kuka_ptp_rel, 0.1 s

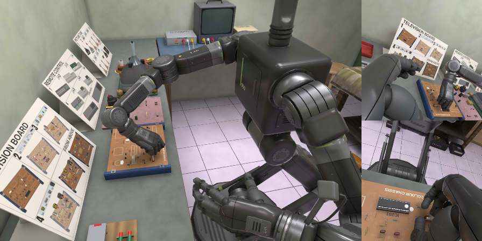R joints 80 4 -94 54 112 -102 -107, 432 -25 40, -6 -21 -98, -95 30 -1, 6, tips 18 32 106, 18 62 107, 6 44 73, -10 41 64, -22 40 57. L joints -22 37 61 122 121 -78 29, 277 351 281, 9 -96 -27, -99 -8 -7, 96, tips 15 12 123, 21 -106 124, 4 -106 125, -13 -107 122, -28 -104 102. Torso joints 264. Base. Camera 414 658 685, -11 -79 -60, -99 15 -1

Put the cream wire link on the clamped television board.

R: PTP_REL {A1 -0.39, A2 3.69, A3 0.87, A4 2.97, A5 0.86, A6 2.85, A7 4.37}
R: GRIP(5.8)
